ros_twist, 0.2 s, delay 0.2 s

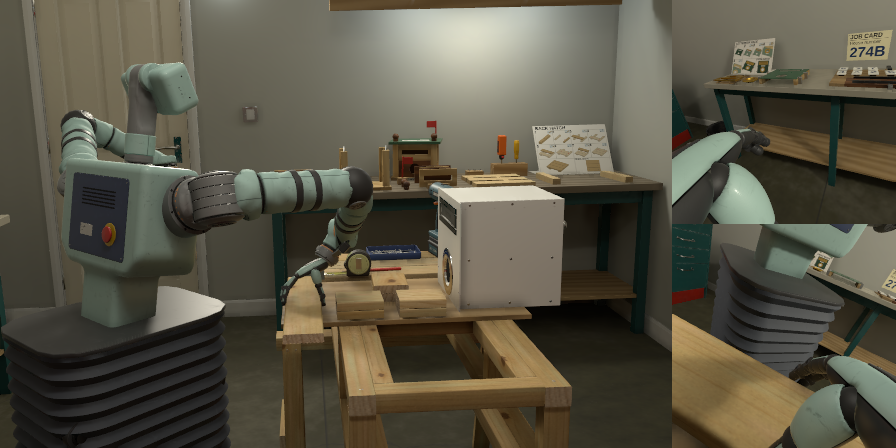R 409 -153 810, -29 -28 -91, -70 71 0, 81, tips 13 0 106, 18 97 99, 3 97 101. L 332 580 980, -1 62 -79, 100 1 0, 81, tips 13 31 89, 17 -110 90, 3 -111 91. Base. Camera -740 -1316 1337, 72 66 -20, 67 -74 -3

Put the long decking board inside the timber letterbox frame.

right_twist: {linear: {x: -0.004, y: -0.002, z: 0.030}, angular: {x: 0.00, y: 0.00, z: 0.00}}
right_gripper: {position: 0.065}
right_thumb: {thumb_x: 0.000, thumb_y: 0.000, thumb_z: 0.000}
right_index: {index_x: 0.000, index_y: 0.000, index_z: 0.000}
right_middle: {middle_x: 0.000, middle_y: 0.000, middle_z: 0.000}
left_twist: {linear: {x: 0.000, y: 0.000, z: 0.000}, angular: {x: 0.00, y: 0.00, z: 0.00}}
left_gripper: {position: 0.081}
left_thumb: {thumb_x: 0.000, thumb_y: 0.000, thumb_z: 0.000}
left_index: {index_x: 0.000, index_y: 0.000, index_z: 0.000}
left_middle: {middle_x: 0.000, middle_y: 0.000, middle_z: 0.000}
cmd_vel: {linear: {x: 0.000, y: 0.000}, angular: {z: 0.00}}
